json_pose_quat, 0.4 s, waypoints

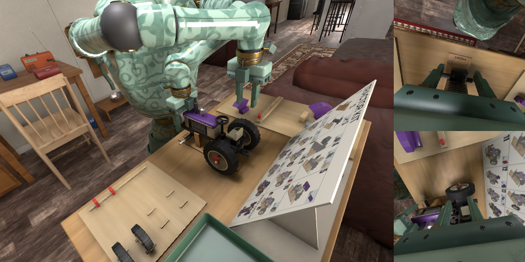R 502 38 190, 1 0 -100, 98 18 1, 36. L 315 -71 72, 0 0 -100, -17 98 -1, 70. Base. Camera 829 -388 498, -64 45 -61, 63 77 -9
{"right": {"position": [0.502, 0.038, 0.190], "rotation": [0.004, 0.642, 0.767, 0.000], "gripper": 0.036}, "left": {"position": [0.315, -0.071, 0.072], "rotation": [0.001, -0.087, 0.996, -0.003], "gripper": 0.070}, "base": [0.000, 0.000, 0.000]}

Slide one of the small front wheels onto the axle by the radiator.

{"right": {"position": [0.514, -0.051, 0.208], "rotation": [0.028, 0.641, 0.766, -0.025], "gripper": 0.045}, "left": {"position": [0.316, -0.071, 0.098], "rotation": [0.000, -0.087, 0.996, -0.002]}}
